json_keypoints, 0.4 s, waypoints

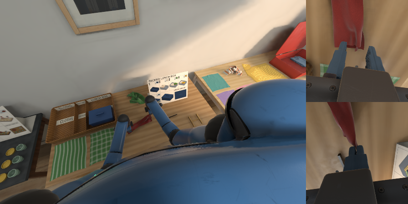R 477 -143 872, 0 0 -100, 100 -1 0, 2. L 417 77 831, 0 0 -100, -100 1 0, 38. Base. Camera 94 -24 1726, 49 -18 -85, -35 -94 0
{"right": {"points": [477.4, -142.8, 992.1, 466.6, -142.6, 872.1, 488.3, -142.7, 872.1]}, "left": {"points": [417.8, 77.0, 951.5, 388.6, 77.7, 831.5, 446.2, 77.2, 831.4]}, "base": [0.0, 0.0, 0.000]}

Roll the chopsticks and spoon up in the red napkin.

{"right": {"points": [477.2, -142.8, 992.1, 466.8, -142.6, 872.1, 487.9, -142.7, 872.1]}, "left": {"points": [409.1, 73.7, 937.4, 380.0, 74.3, 817.5, 437.6, 73.8, 817.3]}, "base": [0.0, 0.1, 0.000]}
